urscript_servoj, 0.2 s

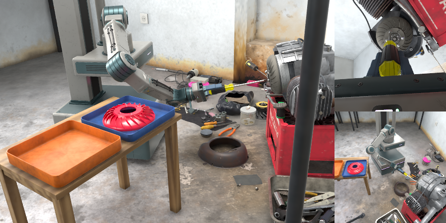R joints 70 106 40 113 -71 -71 82, 564 -66 359, 97 13 20, 7 64 -77, 31. Torso joints 118. Base. Camera 746 -1588 952, -25 87 -42, 97 25 -6
servoj([1.2229, 1.8452, 0.6899, 1.9780, -1.2465, -1.2358, 1.4331])
rq_move(184)
set_torso([0.118])
set_base([0.000, 0.000, 0.0000])

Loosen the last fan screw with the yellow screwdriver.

servoj([1.2229, 1.8431, 0.6934, 1.9783, -1.2325, -1.2353, 1.4224])
rq_move(206)
set_base([0.000, 0.000, 0.0002])
